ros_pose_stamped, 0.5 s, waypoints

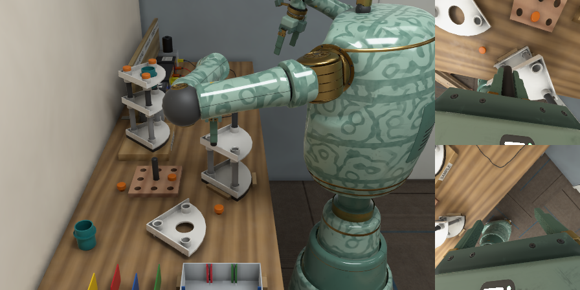R 419 -309 337, 27 0 -96, 0 -100 0, 110. L 378 200 205, 0 0 -100, 58 -82 0, 19. Base. Camera -344 1190 850, 51 -71 -48, -82 -58 -2
right_pose: {position: {x: 0.4188, y: -0.3092, z: 0.3373}, orientation: {x: 0.991, y: 0.002, z: 0.136, w: 0.002}}
right_gripper: {position: 0.1100}
left_pose: {position: {x: 0.3776, y: 0.2004, z: 0.2052}, orientation: {x: 0.953, y: 0.303, z: 0.002, w: 0.001}}
left_gripper: {position: 0.0186}
base: {forward: 0.0000, left: 0.0000, turn_left: 0.000}

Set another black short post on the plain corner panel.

right_pose: {position: {x: 0.4186, y: -0.3093, z: 0.3374}, orientation: {x: 0.991, y: 0.002, z: 0.136, w: 0.002}}
left_pose: {position: {x: 0.3249, y: 0.1675, z: 0.2188}, orientation: {x: 0.953, y: 0.303, z: -0.004, w: 0.000}}
left_gripper: {position: 0.0000}
base: {forward: 0.0001, left: -0.0001, turn_left: 0.000}
